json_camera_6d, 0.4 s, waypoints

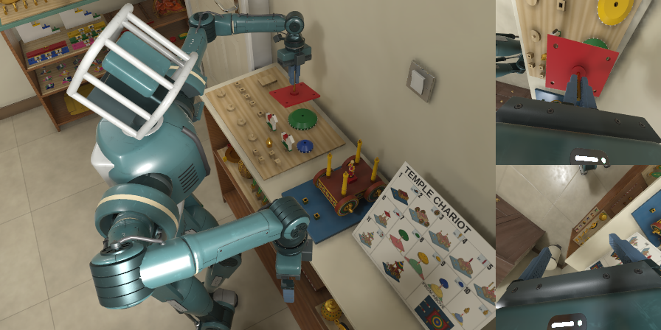R 92 230 972, 9 65 76, 11 -76 64, 110. L 165 -301 1598, 6 78 62, 90 -31 31, 7. Base. Camera 1238, -9 -65 -76
{"right": {"position": [0.092, 0.230, 0.972], "rotation": [-0.990, -0.030, 0.141, 0.114, -0.762, 0.637], "gripper": 0.110}, "left": {"position": [0.165, -0.301, 1.598], "rotation": [-0.435, -0.539, 0.721, 0.898, -0.313, 0.308], "gripper": 0.007}, "base": [0.000, 0.000, 0.000]}

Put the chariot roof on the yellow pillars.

{"right": {"position": [0.092, 0.230, 0.972], "rotation": [-0.990, -0.030, 0.141, 0.114, -0.763, 0.637], "gripper": 0.110}, "left": {"position": [0.213, -0.237, 1.475], "rotation": [-0.424, -0.555, 0.716, 0.905, -0.283, 0.317], "gripper": 0.000}, "base": [0.000, 0.000, 0.000]}
